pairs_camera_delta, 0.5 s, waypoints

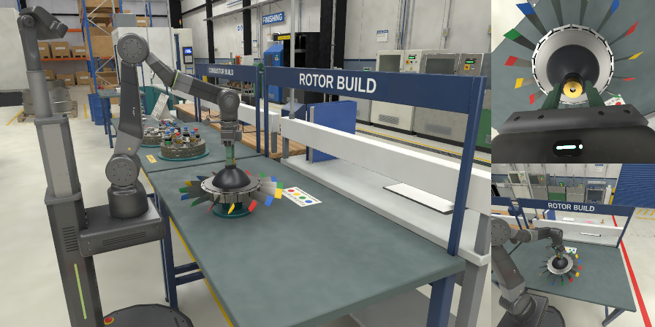R -57 -14 1360, 2 95 30, 11 -30 95, 46. Base. Camera 593, -3 -96 -29

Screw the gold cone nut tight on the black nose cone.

position x=+0 y=+0 z=+0 rotation rx=-1.6 ry=-60.4 rz=-18.6 | base forward=+0 left=+0 turn_left=+0.0
